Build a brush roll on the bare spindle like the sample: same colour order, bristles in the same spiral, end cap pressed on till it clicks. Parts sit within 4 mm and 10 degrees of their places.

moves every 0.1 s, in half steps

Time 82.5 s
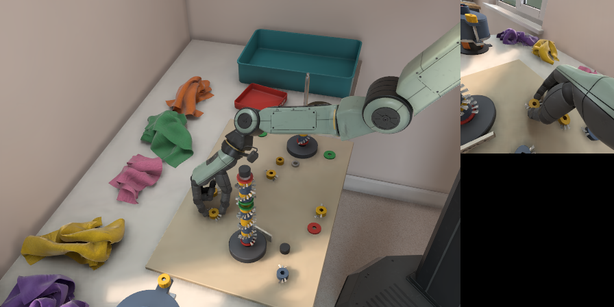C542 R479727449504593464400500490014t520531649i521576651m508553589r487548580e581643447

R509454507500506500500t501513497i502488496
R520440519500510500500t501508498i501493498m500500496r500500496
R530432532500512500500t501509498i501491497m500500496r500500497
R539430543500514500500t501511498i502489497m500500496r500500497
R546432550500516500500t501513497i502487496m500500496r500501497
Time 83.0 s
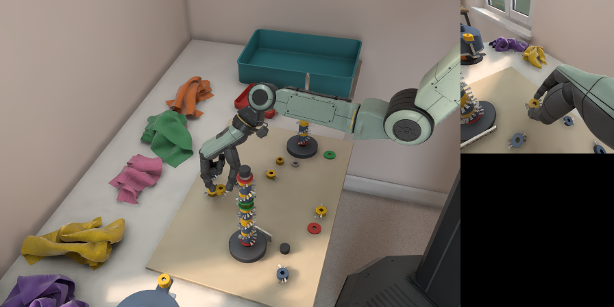C542 R486708457499594465400499501012t520532649i521575650m508552582r487548573e593650444

R552434553500516498500t501515497i502486496m500500496r500501497
R553434555500516498500t502516496i502484495m500500496r500501497
R555436556500516498500m500500496r500501497
R557438558502516498500m500501497r500501497
R557438558502516498500r500501498
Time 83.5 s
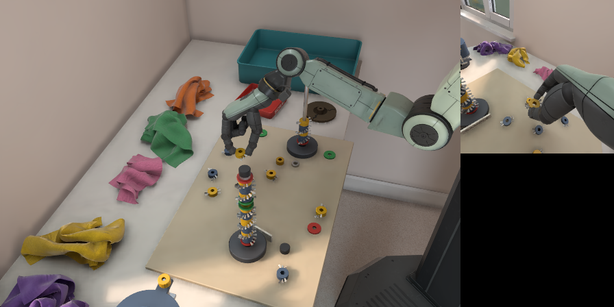C542 R499692471494594467401499516012t520532649i521575650m508553577r487550569e605655444

R557440558500516498500
R559440558500518498500m500501499r500501499
R561440556500518498500
R559438554500518498500
R559438554500518498500
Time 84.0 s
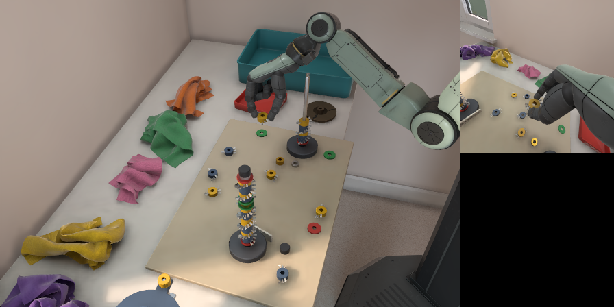C542 R517674488488594469406499535013t520533649i521575650m508554575r486551567e611656445

R561438554500520498500
R564440553500520498500
R566440551500522498500
R568444551498524498500
R570448553498526500500
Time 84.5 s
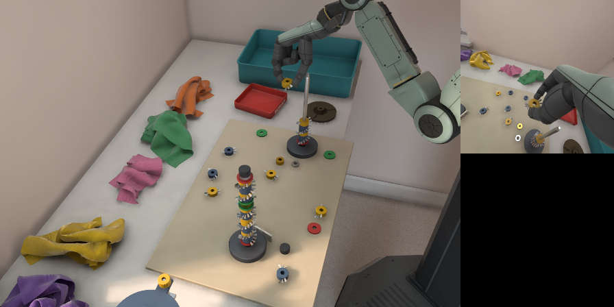C542 R533659501482594472414499552013t520533649i521575650m508554575r486551567e614656450

R573464558498528500500
R575482560498528500500
R568498553498522500500
R557510544498516500500
R543514530498510500500t502514497i502486496
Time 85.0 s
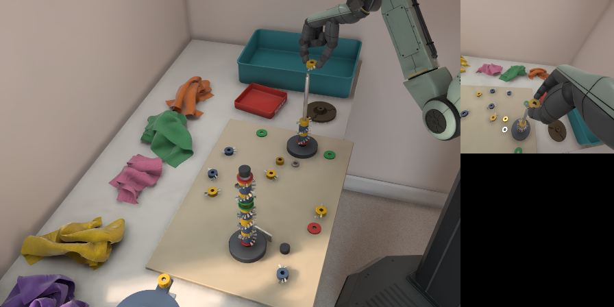C542 R552655516475593475429500570013t520533649i521575650m508554575r486551567e620656452

R528510518500506500500t502513497i502487496
R513506510500504500500t502511498i502489497
R504504503t501507498i501493498
R502502500m500500501
Rr500500501
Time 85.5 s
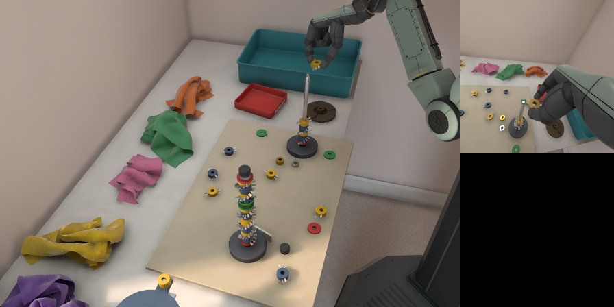C542 R554657518474593475430500572014t520532649i521575650m508554575r486551567e622656451

hold
hold
R491498493500502500500
R481500487502504500500
R476502483
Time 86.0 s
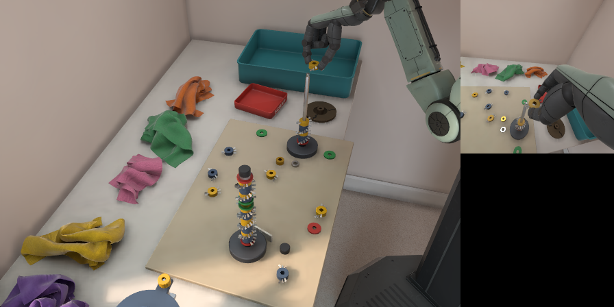C542 R552657516473593476432499573014t520532649i521575650m508554576r486551568e621657450

R478502483502502500500
R483504488
R489506492500502502500
R495508495500502502500
R498510498
